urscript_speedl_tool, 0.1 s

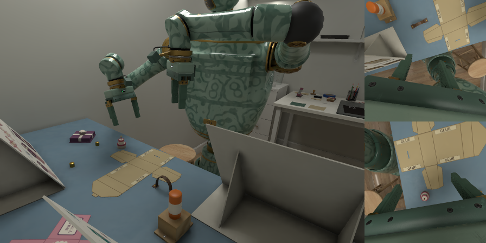R -207 289 800, 27 95 -17, -54 1 -84, 106. L -5 170 638, 0 100 0, -35 0 94, 55. Base. Camera 454, 1 34 94, 100 -4 0

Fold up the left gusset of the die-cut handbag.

speedl(in_tool([0.048, 0.018, 0.083, 0.00, 0.05, -0.01]), a=5) # right
rq_move(10) # right
speedl(in_tool([-0.008, -0.007, 0.136, 0.00, -0.01, 0.71]), a=5) # left
rq_move(148) # left
set_base([0.000, 0.000, 0.00])
